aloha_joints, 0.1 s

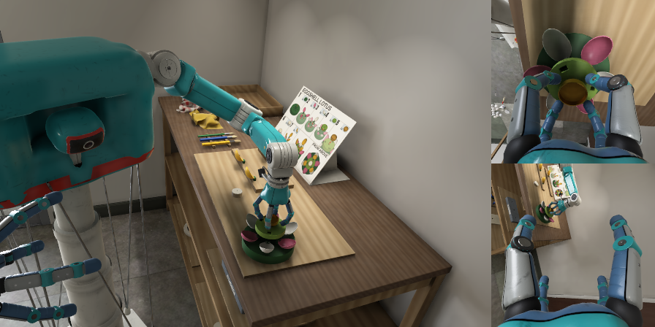R joints 79 70 -82 87 -3 60 154, 491 -176 429, -7 97 -24, 92 15 37, 126, tips 0 -73 123, 72 0 123, 0 72 123, -72 0 123. L joints 18 56 -23 105 -121 96 145, 390 401 116, -1 0 -100, -42 91 0, 52, tips 0 33 123, 32 0 123, 0 -32 123, -33 0 123. Torso joints 601. Base. Camera 863 -262 769, -58 64 -51, 71 70 8
[0.318, 0.971, -0.396, 1.834, -2.114, 1.682, 2.539, 0.41, 0.000, 0.033, 0.123, 0.032, 0.000, 0.123, 0.000, -0.032, 0.123, -0.033, 0.000, 0.123, 1.379, 1.226, -1.426, 1.521, -0.045, 1.050, 2.684, 1.00, 0.000, -0.073, 0.123, 0.072, 0.000, 0.123, 0.000, 0.072, 0.123, -0.072, 0.000, 0.123, 0.601, 0.000, 0.000, 0.000]

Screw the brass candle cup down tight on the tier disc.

[0.313, 0.960, -0.385, 1.834, -2.123, 1.692, 2.622, 0.41, 0.000, 0.033, 0.123, 0.033, 0.000, 0.123, 0.000, -0.032, 0.123, -0.033, 0.000, 0.123, 1.379, 1.226, -1.426, 1.520, -0.045, 1.050, 2.684, 1.00, 0.000, -0.073, 0.123, 0.072, 0.000, 0.123, 0.000, 0.072, 0.123, -0.072, 0.000, 0.123, 0.601, 0.000, 0.000, 0.000]
